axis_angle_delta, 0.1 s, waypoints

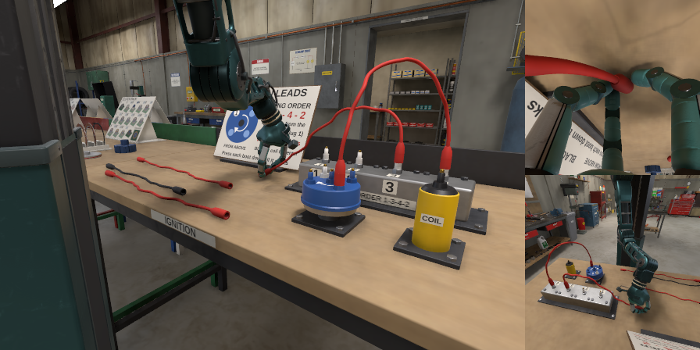R 388 349 28, -5 26 -96, -94 30 13, 17, tips 0 -8 153, 29 17 152, -7 4 153. Base. Camera 3 -427 234, 42 87 -25, 90 -43 0

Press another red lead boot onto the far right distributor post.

position: 0.0 0.0 0.0; rotation: -0.63 -0.72 -0.29 0.2; gripper: 0.0; thumb: 0.0 0.3 0.0; index: -0.3 -0.1 0.0; middle: 0.4 -0.2 0.0
